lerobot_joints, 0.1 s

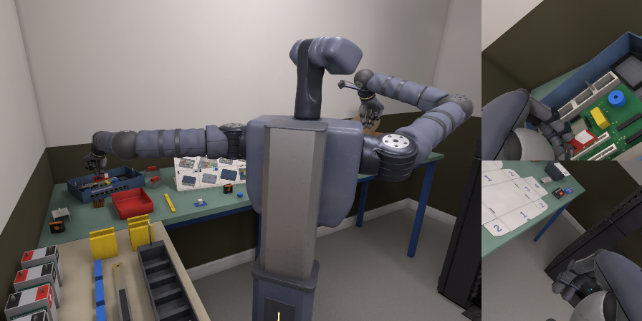R joints 112 37 -85 100 73 -104 85, 561 -180 329, 0 1 -100, 88 -47 0, 29, tips 15 25 124, 24 69 125, 7 69 125, -10 40 66, -21 39 60. L joints 92 120 -100 63 82 -40 16, 129 899 100, 4 9 -99, -38 -92 -10, 0, tips 15 -42 123, 24 -54 125, 6 -54 125, -10 -43 56, -22 -42 51. Torso joints 694. Base. Camera -727 -105 547, 89 34 -31, 36 -93 1
{"right_j1.pos": 111.9, "right_j2.pos": 37.5, "right_j3.pos": -84.8, "right_j4.pos": 100.0, "right_j5.pos": 72.9, "right_j6.pos": -104.0, "right_j7.pos": 84.6, "right_grip.pos": 31, "right_thumb_x.pos": 15.4, "right_thumb_y.pos": 24.9, "right_thumb_z.pos": 124.1, "right_index_x.pos": 23.5, "right_index_y.pos": 69.4, "right_index_z.pos": 125.5, "right_middle_x.pos": 6.6, "right_middle_y.pos": 69.1, "right_middle_z.pos": 125.2, "right_ring_x.pos": -9.9, "right_ring_y.pos": 40.5, "right_ring_z.pos": 66.4, "right_little_x.pos": -21.2, "right_little_y.pos": 38.9, "right_little_z.pos": 59.7, "left_j1.pos": 91.6, "left_j2.pos": 120.3, "left_j3.pos": -100.2, "left_j4.pos": 62.9, "left_j5.pos": 82.3, "left_j6.pos": -40.0, "left_j7.pos": 15.9, "left_grip.pos": 0, "left_thumb_x.pos": 15.2, "left_thumb_y.pos": -42.5, "left_thumb_z.pos": 123.5, "left_index_x.pos": 23.8, "left_index_y.pos": -53.6, "left_index_z.pos": 125.1, "left_middle_x.pos": 6.0, "left_middle_y.pos": -53.7, "left_middle_z.pos": 124.7, "left_ring_x.pos": -10.5, "left_ring_y.pos": -43.1, "left_ring_z.pos": 55.6, "left_little_x.pos": -21.9, "left_little_y.pos": -41.6, "left_little_z.pos": 50.7, "t1.pos": 694.2, "forward.pos": 0.0, "left.pos": 0.0, "turn_left.pos": 0.0}

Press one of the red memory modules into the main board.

{"right_j1.pos": 111.9, "right_j2.pos": 37.4, "right_j3.pos": -84.8, "right_j4.pos": 100.0, "right_j5.pos": 72.9, "right_j6.pos": -104.0, "right_j7.pos": 84.6, "right_grip.pos": 31, "right_thumb_x.pos": 15.6, "right_thumb_y.pos": 25.4, "right_thumb_z.pos": 124.1, "right_index_x.pos": 24.0, "right_index_y.pos": 69.0, "right_index_z.pos": 124.9, "right_middle_x.pos": 6.5, "right_middle_y.pos": 69.1, "right_middle_z.pos": 125.1, "right_ring_x.pos": -9.9, "right_ring_y.pos": 40.5, "right_ring_z.pos": 66.4, "right_little_x.pos": -21.0, "right_little_y.pos": 38.9, "right_little_z.pos": 59.8, "left_j1.pos": 91.7, "left_j2.pos": 120.2, "left_j3.pos": -100.3, "left_j4.pos": 62.8, "left_j5.pos": 82.4, "left_j6.pos": -40.0, "left_j7.pos": 15.8, "left_grip.pos": 0, "left_thumb_x.pos": 22.2, "left_thumb_y.pos": -83.5, "left_thumb_z.pos": 96.5, "left_index_x.pos": 18.0, "left_index_y.pos": -28.6, "left_index_z.pos": 111.1, "left_middle_x.pos": 3.9, "left_middle_y.pos": -31.7, "left_middle_z.pos": 109.8, "left_ring_x.pos": -10.7, "left_ring_y.pos": -43.4, "left_ring_z.pos": 55.4, "left_little_x.pos": -21.5, "left_little_y.pos": -41.5, "left_little_z.pos": 50.6, "t1.pos": 694.2, "forward.pos": 0.1, "left.pos": 0.0, "turn_left.pos": 0.0}
